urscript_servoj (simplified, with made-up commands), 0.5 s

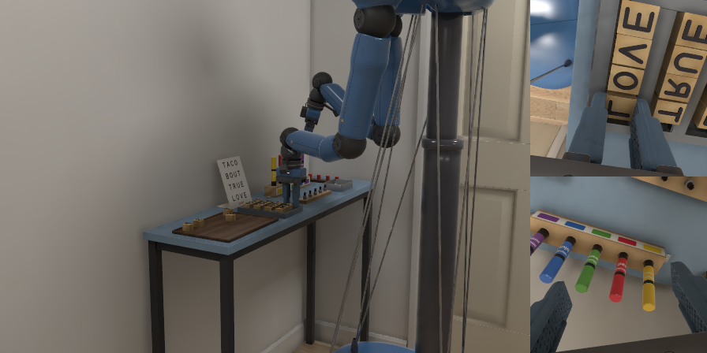R joints 26 -9 138 0 -110 -35, 372 -357 224, 29 -14 -95, -13 97 -19, 94. L joints -46 10 83 0 -93 -61, 371 -82 34, 0 0 -100, 96 -29 0, 25. Torso joints 765. Base. Camera -67 2035 531, 24 -95 -18, -97 -24 0
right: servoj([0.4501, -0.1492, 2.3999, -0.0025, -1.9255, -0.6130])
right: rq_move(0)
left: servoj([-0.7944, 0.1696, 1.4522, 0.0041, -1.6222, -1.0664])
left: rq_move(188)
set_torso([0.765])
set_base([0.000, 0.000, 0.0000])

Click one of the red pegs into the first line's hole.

left: servoj([-0.7908, 0.1621, 1.4615, -0.0034, -1.6194, -1.0704])
left: rq_move(147)
set_base([0.000, 0.000, -0.0002])
